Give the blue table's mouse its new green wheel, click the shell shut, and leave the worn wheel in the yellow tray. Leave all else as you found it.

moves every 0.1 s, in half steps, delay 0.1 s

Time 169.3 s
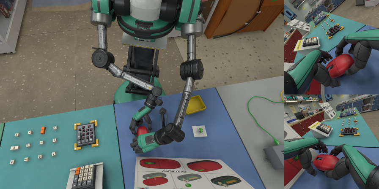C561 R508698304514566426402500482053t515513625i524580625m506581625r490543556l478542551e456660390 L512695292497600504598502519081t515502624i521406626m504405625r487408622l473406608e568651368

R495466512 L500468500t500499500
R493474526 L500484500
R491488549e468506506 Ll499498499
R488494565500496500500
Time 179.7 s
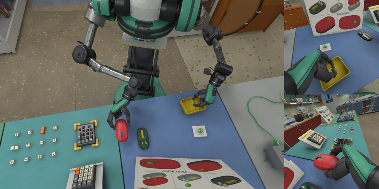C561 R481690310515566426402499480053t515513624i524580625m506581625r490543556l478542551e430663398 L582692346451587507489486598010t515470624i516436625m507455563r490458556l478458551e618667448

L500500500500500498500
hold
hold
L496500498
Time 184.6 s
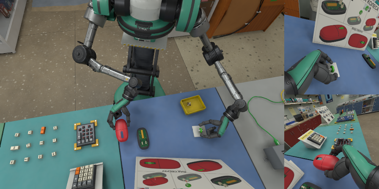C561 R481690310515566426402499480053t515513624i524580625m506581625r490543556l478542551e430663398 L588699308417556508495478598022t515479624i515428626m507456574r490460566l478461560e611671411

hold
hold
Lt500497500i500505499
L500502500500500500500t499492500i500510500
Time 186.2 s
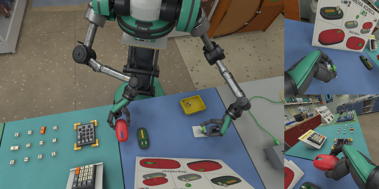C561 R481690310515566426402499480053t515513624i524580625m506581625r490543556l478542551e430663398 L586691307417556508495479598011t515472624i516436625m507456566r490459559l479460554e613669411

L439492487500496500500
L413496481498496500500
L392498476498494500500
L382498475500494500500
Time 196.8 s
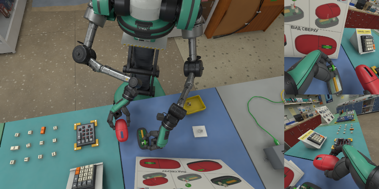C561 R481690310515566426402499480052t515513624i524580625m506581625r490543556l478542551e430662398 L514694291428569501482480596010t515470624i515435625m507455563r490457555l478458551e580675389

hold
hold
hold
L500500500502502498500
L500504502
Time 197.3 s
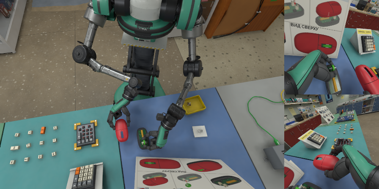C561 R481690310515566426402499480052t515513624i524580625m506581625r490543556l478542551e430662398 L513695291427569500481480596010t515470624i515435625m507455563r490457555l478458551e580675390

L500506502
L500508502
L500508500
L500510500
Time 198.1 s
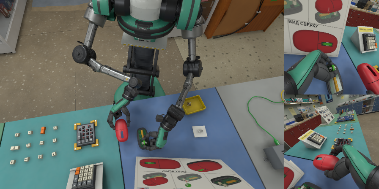C561 R481690310515566426402499480052t515513624i524580625m506581625r490543556l478542551e430662398 L513698291428569501482479596010t515470624i515435625m507455563r490457555l478458551e580676390

hold
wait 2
L500498500t500491498i501508498
L500496500t500497499i500503499
Lt500501500i500499500
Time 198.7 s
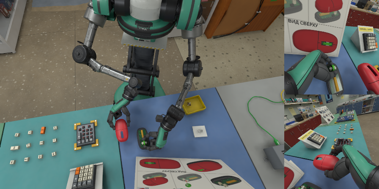C561 R481690310515566426402499480052t515513624i524580625m506581625r490543556l478542551e430662398 L513699291428569501482479596010t515470624i515435625m507455563r490457555l478458551e580676390

L500494500t500501500i500499500
L500488502t500502500i500498500
L500480502t500502500i500498500
Rt500529494i499486498m500484495 L500468500t500503500i500497500
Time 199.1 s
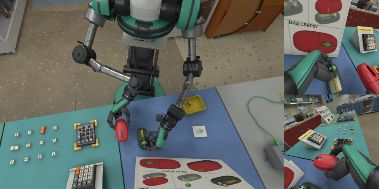C561 R481690310515566426402499480052t515513624i524580625m506581625r490543556l478542551e430662398 L513696291428569501482480596014t515473624i515432625m507455563r490457555l478458551e580675390

L500456500t500504500i500498500m500501504r500501502l500501501
L504444502m500502507r500502506l501502505
L510442503502498500500m499501508r500502504l500501504
L527450511502492500500m499500506r500503504l501502504
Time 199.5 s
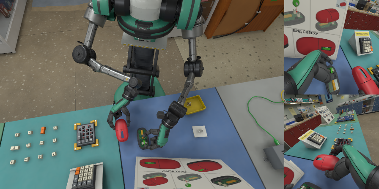C561 R481690310515566426402499480052t514513624i524580625m506581625r490543556l478542551e430662398 L514686291428569501481479596018t515476624i515430625m507457569r490459560l478460554e581673388

R502500500 L545464518500486500500m500500502r500502504l501502503
R512500501 L570480530500480500500m500500502l501501503
R524502503t503529494 L588490535500476500500m500500502
R542504504500502500500 L588498537500476500500r500500502l500500501
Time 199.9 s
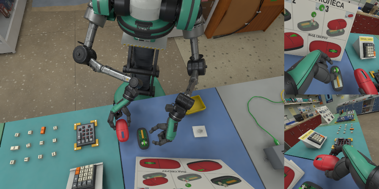C561 R483690310515566426402500480052t514513624i524580625m506581625r490543556l478542551e432663397 L527681296429570491469479593018t515476624i515430625m506457572r490461564l479461558e588676394

R554506503 L578500532500478500500m500499502l500500501
R550506501 L555500523502484500500r500499501l500500501e536504534
R532504500 L535500514502490500500r500499501
R514502501 L514500507
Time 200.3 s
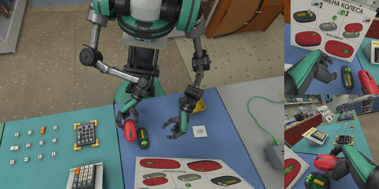C561 R492691310514566426402499481053t515513624i524580625m506581625r490543556l478542551e439664396 L538681301430570483458479588018t515476624i515430625m506457574r491460565l479461559e595677401

R506500502500500498500
L500500500
R500498500
hold
hold
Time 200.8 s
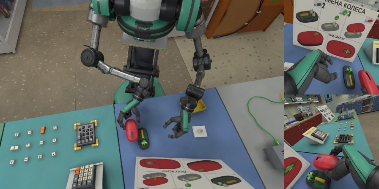C561 R493691310514565426402500481053t515513624i524580625m506581625r490543556l478542551e441664395 L540681301431570483457479588018t515476624i515430625m506456574r491460566l479461559e596677402

R504500498
R512500495500502500500
R526500491e527492486
R537500484498502500500
R547500479498502500500
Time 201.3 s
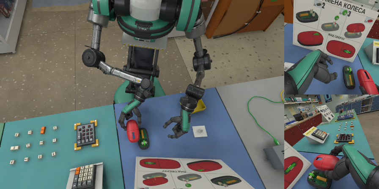C561 R496691309514565425402500482053t515513624i524580625m506581625r490543556l478542551e445663393 L539681301431570483457479588018t515476624i515430625m506456574r491460566l479461559e596677402

R551500479498502498500
R545502481498502498500
R535508486e537484486
R522516491e521484487
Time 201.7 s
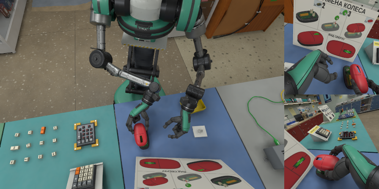C561 R506692304513564424401500484053t515513624i524580625m506581625r490543556l478542551e456661391 L540681301431570483457479588018t515476624i515430625m506456574r491460566l479461559e596677402

R510524495t503530494e512488491
R504532500e506492496
R502532502e504490494
R500530502e504496496
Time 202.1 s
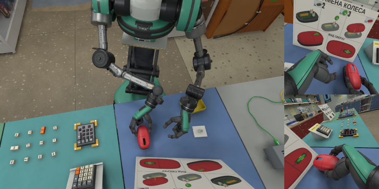C561 R508697303513564424401500484052t516513624i524580625m506581625r490543556l478542551e457659389 L540681301431570483457479588018t515476624i515430625m506456574r491460566l479461559e596677402

R498526500
R500518500
R500510500
hold
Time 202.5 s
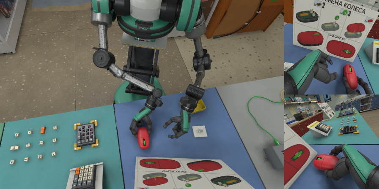C561 R508702303513564424401500484053t516513624i524580625m506581625r490543556l478542551e458660390 L540681301431570483457479588018t515476624i515430625m506456574r491460566l479461559e596677402

hold
hold
R500502500
R500506500502502500500
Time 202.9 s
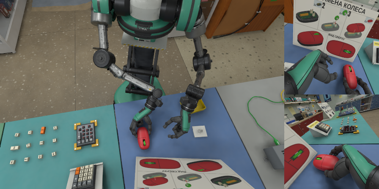C561 R508702303513564424401500484053t516513624i524580625m506581625r490543556l478542551e458660390 L540681301431570483457479588018t515476624i515430625m506456574r491460566l479461559e596677402

R500512500506500502500
R500518500510500501500
R500524500512500501500
R500530500512500501500
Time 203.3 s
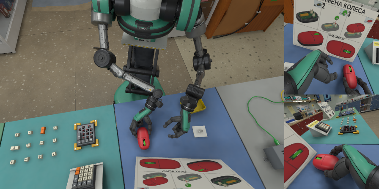C561 R508703303512566426401500484053t518513624i525580625m507580625r490543556l478542551e460659390 L539681302431570483457479588018t515476624i515430625m506456574r491460566l479461559e596677402

R500532500512500501500i497485498m498485497
R500532498
R500532498
hold
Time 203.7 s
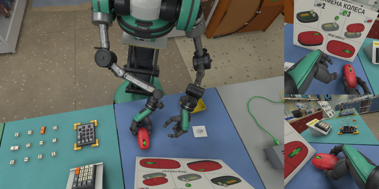C561 R508704304511569428401499484053t520513624i526581625m507581625r490543556l478542551e460659390 L539681302431570483457479588018t515476624i515430625m506456574r491460566l479461559e596677402

R500526498
R500522498504502498500
R500514498500502496500
R498506498496502496500
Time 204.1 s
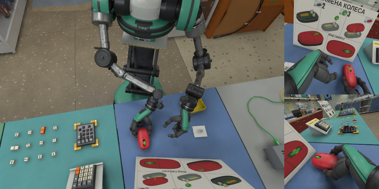C561 R508704304511568428401499484053t521513624i525581625m507581625r490543556l478542551e460660390 L539681302431570483457479588018t515476624i515430625m506456574r491460566l479461559e596677402

R498498500494500496500
R500492500494500498500
R500490500494500498500
R500490500
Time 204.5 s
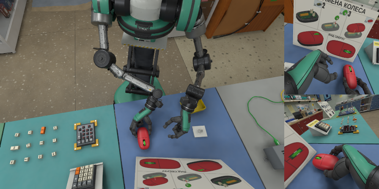C561 R508703303513565425401500484053t517513624i524581625m506581625r490543556l478542551e459660390 L540681301431570483457479588018t515476624i515430625m506456574r491460566l479461559e596677402

hold
hold
Rt502530494
hold
hold
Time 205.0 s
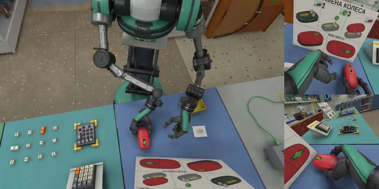C561 R508702303513564424401500484053t517513624i524581625m505581625r490543556l478542551e458660390 L540681301431570483457479588018t515476624i515430625m506456574r491460566l479461559e596677402

R500500502
R500504502
R500508500
R500508500
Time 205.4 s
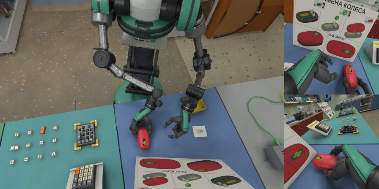C561 R508702303513564424401500484053t518513624i524581625m505581625r490543556l478542551e458660390 L540681301431570483457479588018t515476624i515430625m506456574r491460566l479461559e596677402

hold
hold
Rt502523497i499488499m500488498 L502498502t500503500i500497500
R500498500t501508500i500496500m500496500 L506494506t500509500i500491500
Rt500499500i500501500m500501500 L513486511t500514500i500486500
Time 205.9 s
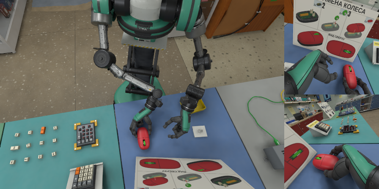C561 R508703303513564424401500484054t518512624i524581625m506581625r490543556l478542551e459661390 L540681301431570483457479588019t515477624i515429625m506456574r491460566l479461559e596677402

R500496500i500501500m500501500 L519480515t500517500i500484500
R498492504t500499500i500502500m500502500e494494494 L523472519t500517500i500483500
R497484510t500499500i500502500m500502500 L527470521t500515500i500486500
R495472522t499494500i500505500m500506500r500499501l500499501e480506503 L523472521
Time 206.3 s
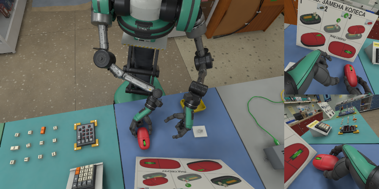C561 R508702304513564424401500484058t518510625i524583625m505583625r490543556l478542551e457660390 L544676305431570483457479588052t515498625i515407625m506456574r491460566l479461559e600676405

R494458532t498490500i500510500m500510500r500499502l500500503e477516511 L519478517
R490442545t498487500i499514500m501514500r500498506l500499504 L511486511
R487430551498500500500t498489500m501512500r500499504l501497504 L506492506
R479430549498494500500i500506500m501507500r500499506l501498505
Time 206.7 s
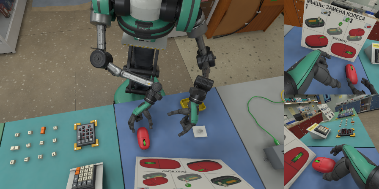C561 R506692311513564424401501483084t516498625i524596626m506596625r490541560l478541554e451662391 L547672308431570483457479588061t514505625i515402625m506456574r491460566l479461559e602675406

R470438542498488500500i500502500m500502500r500499505
R460454528500480500500r500499503 L500500500
R453468517500474500500r500500502l500500501e419504527
R460484504500476502500r500500501
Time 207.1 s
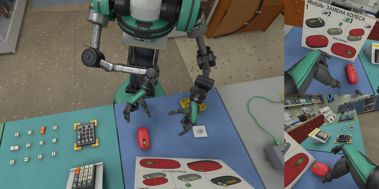C561 R500681319521564426404501473092t515493625i524600626m506600625r490540565l478539559e436662394 L547672308431570483457479588061t515505625i515402625m506456574r491460566l479461559e602675406

R474492499498484502500
R490498499
hold
R500500500
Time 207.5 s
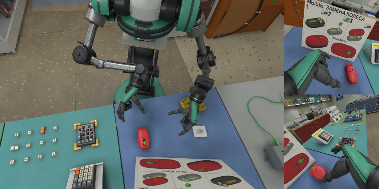C561 R496680319528564428407500464092t515493625i524600626m506600625r490540566l478539559e431662397 L547672308431570483457479588061t515505625i515402625m506456574r491460566l479461559e602675406

hold
hold
hold
hold
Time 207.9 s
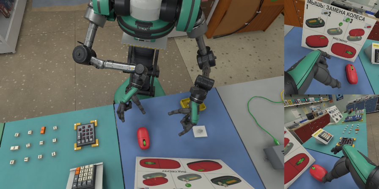C561 R496680319528564428407500464092t515493625i524600626m506600625r490540566l478539559e431662397 L547672308431570483457479588061t515505625i515402625m506456574r491460566l479461559e602675406

hold
hold
hold
hold
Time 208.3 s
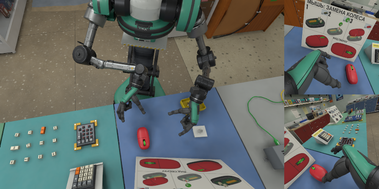C561 R496680319528564428407500464092t515493625i524600626m506600625r490540566l478539559e431662397 L547672308431570483457479588061t515505625i515402625m506456574r491460566l479461559e602675406

done
